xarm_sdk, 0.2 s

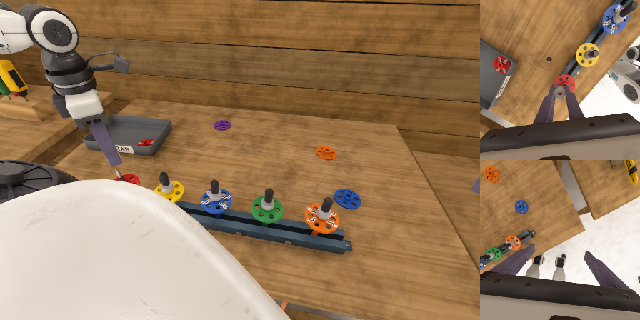R 503 -70 293, 0 0 -100, 0 -100 0, 128. L 158 549 177, 0 1 -100, -14 -99 -1, 25. Base. Head 49 42. Camera 124 63 514, 49 56 -67, 75 -66 0
right.set_servo_cartesian([503.1, -70.1, 292.9, -180.0, -0.1, 0.0])
right.set_gripper_position(850)
left.set_servo_cartesian([157.7, 549.3, 177.1, -179.2, -0.1, -8.3])
left.set_gripper_position(169)
base.move(0.0, 0.0, 0.0)
head.move(49.0, 42.0)

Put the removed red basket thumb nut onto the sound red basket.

right.set_servo_cartesian([503.4, -69.8, 292.7, -180.0, -0.1, 0.0])
left.set_servo_cartesian([150.2, 536.1, 176.1, -179.9, -0.2, -7.3])
left.set_gripper_position(0)
